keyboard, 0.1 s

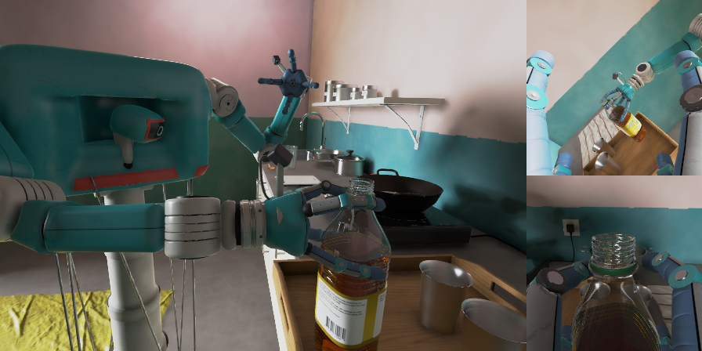R 128 138 330, 99 -1 10, 8 70 -71, 87, tips 0 -32 127, 42 0 126, 0 68 125, -69 0 125. L 64 -69 743, -25 9 -96, -96 -9 25, 126, tips 0 73 123, 73 0 123, 0 -73 123, -73 0 123. Camera 367, 0 24 97, 100 -2 0

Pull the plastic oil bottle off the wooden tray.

R> x18 thumb 0 2 -1
